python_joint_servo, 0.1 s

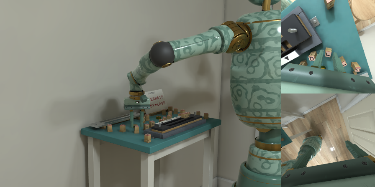R joints 42 88 -10 115 162 -151 90, 339 -457 342, 0 0 -100, 0 -100 0, 110. L joints 44 79 -63 102 98 -80 15, 376 463 39, 0 0 -100, 51 86 0, 30. Torso joints 347. Base. Camera -804 1380 438, 77 -61 -17, -62 -78 1
right.servo_j([0.728, 1.533, -0.171, 2.005, 2.824, -2.629, 1.567])
right.gripper.move(0.110)
left.servo_j([0.762, 1.373, -1.106, 1.774, 1.704, -1.388, 0.270])
left.gripper.move(0.030)
torso.move(0.347)
base.move(0.000, 0.000, 0.000)

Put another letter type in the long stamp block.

left.servo_j([0.754, 1.361, -1.111, 1.764, 1.680, -1.380, 0.275])
